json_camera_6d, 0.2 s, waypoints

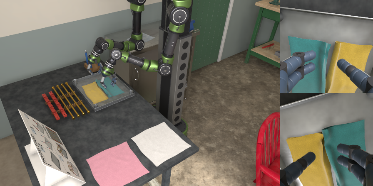R -331 -155 1874, 0 80 61, 91 -26 34, 37, tips 0 -28 146, 12 26 147, -12 26 147. L -216 -56 1744, 0 79 61, -82 35 -46, 37, tips 0 27 146, 12 -26 147, -12 -26 147. Base. Camera 1918, 0 -80 -61
{"right": {"position": [-0.331, -0.155, 1.874], "rotation": [-0.424, -0.550, 0.720, 0.906, -0.257, 0.338], "gripper": 0.037, "thumb": [0.000, -0.028, 0.146], "index": [0.012, 0.026, 0.147], "middle": [-0.012, 0.026, 0.147]}, "left": {"position": [-0.216, -0.056, 1.744], "rotation": [0.576, 0.496, -0.649, -0.817, 0.350, -0.458], "gripper": 0.037, "thumb": [0.000, 0.027, 0.146], "index": [0.012, -0.026, 0.147], "middle": [-0.012, -0.026, 0.147]}, "base": [0.000, 0.000, 0.000]}

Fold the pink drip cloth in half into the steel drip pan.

{"right": {"position": [-0.334, -0.152, 1.871], "rotation": [-0.424, -0.550, 0.720, 0.906, -0.258, 0.337], "gripper": 0.037, "thumb": [0.000, -0.027, 0.146], "index": [0.012, 0.026, 0.147], "middle": [-0.012, 0.026, 0.147]}, "left": {"position": [-0.219, -0.053, 1.741], "rotation": [0.577, 0.496, -0.650, -0.817, 0.351, -0.458], "gripper": 0.037, "thumb": [0.000, 0.027, 0.146], "index": [0.012, -0.026, 0.147], "middle": [-0.012, -0.026, 0.147]}, "base": [0.000, 0.000, 0.000]}
